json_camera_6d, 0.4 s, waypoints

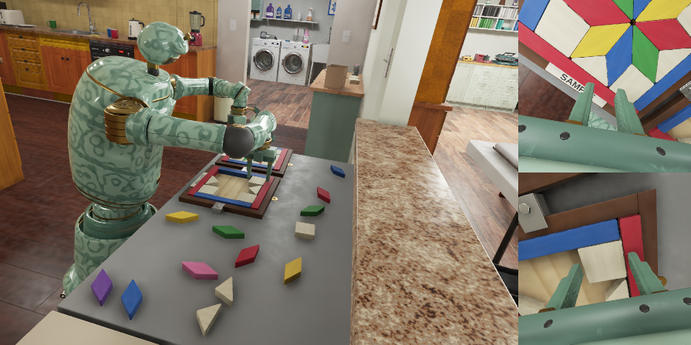R -2 14 1252, -8 90 42, 96 18 -20, 63. L -98 -142 1460, -9 90 42, 24 43 -87, 29. Base. Camera 592, 8 -90 -43
{"right": {"position": [-0.002, 0.014, 1.252], "rotation": [0.256, -0.392, 0.884, 0.963, 0.183, -0.198], "gripper": 0.063}, "left": {"position": [-0.098, -0.142, 1.460], "rotation": [0.966, -0.025, 0.256, 0.242, 0.428, -0.871], "gripper": 0.029}, "base": [0.000, 0.000, 0.000]}

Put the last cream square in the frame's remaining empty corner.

{"right": {"position": [0.023, 0.007, 1.201], "rotation": [0.248, -0.394, 0.885, 0.965, 0.180, -0.190], "gripper": 0.070}, "left": {"position": [-0.098, -0.142, 1.460], "rotation": [0.966, -0.025, 0.256, 0.242, 0.428, -0.871], "gripper": 0.029}, "base": [0.000, 0.000, 0.000]}
